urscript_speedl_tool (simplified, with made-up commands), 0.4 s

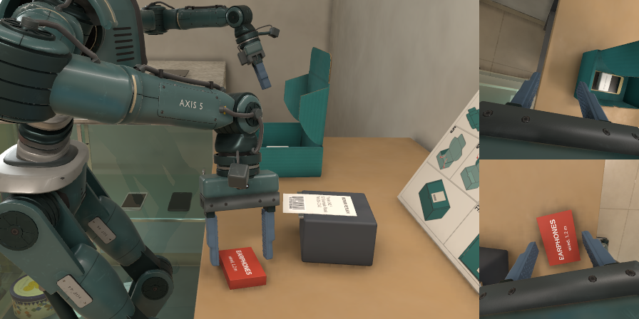R 7 355 599, 5 98 -20, -97 0 -24, 71. L 78 224 1334, 38 91 -17, 5 -21 -98, 60. Base. Camera 1204, 0 32 95, 100 -1 0

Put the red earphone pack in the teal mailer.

right: speedl(in_tool([-0.006, 0.001, 0.021, 0.00, 0.00, 0.00]), a=5)
right: rq_move(90)
left: speedl(in_tool([0.000, 0.000, 0.000, 0.00, 0.00, 0.00]), a=5)
left: rq_move(116)
set_base([0.000, 0.000, 0.000])
